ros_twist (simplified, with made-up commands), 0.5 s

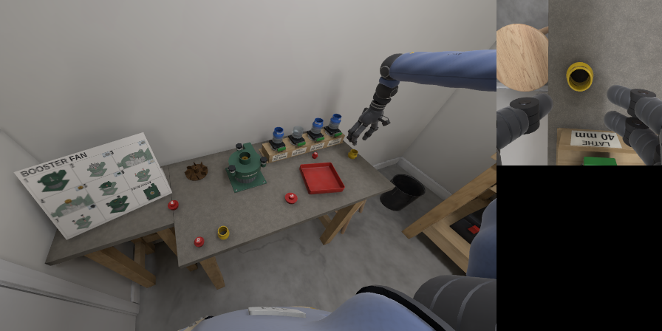R 805 -716 923, 0 0 -100, -20 98 0, 56, tips 0 -40 176, 15 39 178, -15 39 178. Base. Camera 136 -22 1536, 68 -10 -73, -16 -99 -1

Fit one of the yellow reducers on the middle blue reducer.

twist: {linear: {x: -0.010, y: -0.006, z: -0.090}, angular: {x: 0.00, y: 0.00, z: 0.00}}
gripper: {position: 0.057}
thumb: {thumb_x: 0.000, thumb_y: 0.000, thumb_z: 0.000}
index: {index_x: 0.000, index_y: 0.000, index_z: 0.000}
middle: {middle_x: 0.000, middle_y: 0.000, middle_z: 0.000}
cmd_vel: {linear: {x: 0.000, y: 0.000}, angular: {z: 0.000}}
